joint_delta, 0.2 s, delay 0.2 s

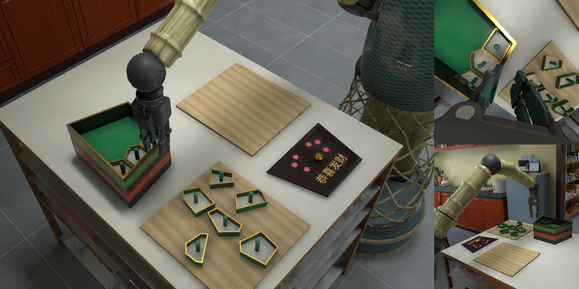R joints 134 15 1 72 -13 -62 158, 895 -391 174, 0 0 -100, -31 95 0, 28. Torso joints 568. Base. Camera 1444 212 1049, -54 -40 -74, -60 80 0

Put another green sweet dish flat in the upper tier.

R502465542548491533461500 B500500500
